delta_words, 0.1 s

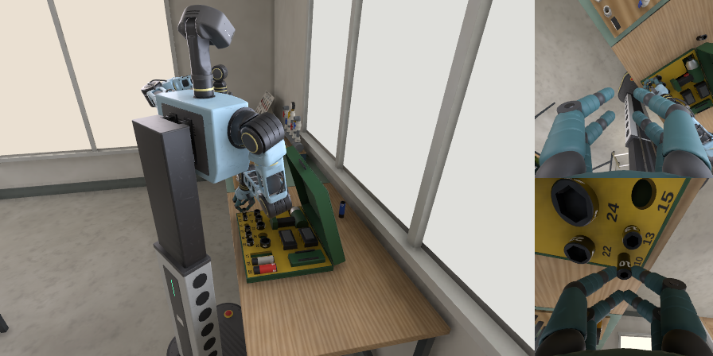R -124 744 1180, -14 95 29, -90 -1 -43, 14, tips 18 -15 131, 19 16 131, -19 6 128, -19 -6 128. L -210 375 1321, 0 100 0, 90 0 -43, 24, tips 19 20 131, 19 -20 131, -19 -20 131, -19 20 131. Base. Camera 812, 0 45 89, 100 1 0

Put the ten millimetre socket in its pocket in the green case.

R down 7 close 14t500512495i500481492m500492496r500508496 L right 0 tipaway 0 close 1i500500500m500500500r500501500 B500500500
